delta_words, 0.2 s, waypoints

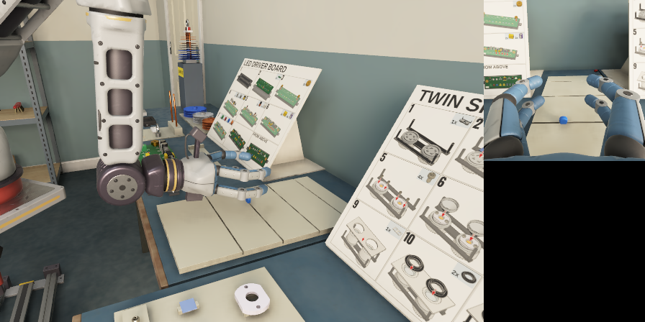R 22 258 591, 91 14 40, 40 0 -92, 68, tips 18 -41 146, 18 42 146, -18 42 146, -18 -42 146. Base. Camera 339, 0 37 93, 100 0 0

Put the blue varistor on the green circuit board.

R tipright 1 open 58t500467501i500532501m500532501r500468501 B500500500
